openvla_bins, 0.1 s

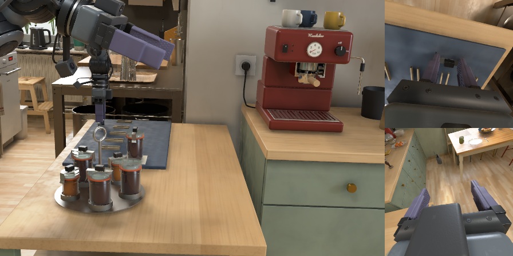R -49 -113 656, 91 41 3, -8 27 -96, 94. L -361 -41 1711, -4 96 27, -3 -27 96, 40. Base. Camera 1302, 4 -96 -28

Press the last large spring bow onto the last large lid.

128 128 128 128 128 128 255 128 128 128 128 128 128 6 128 128 128
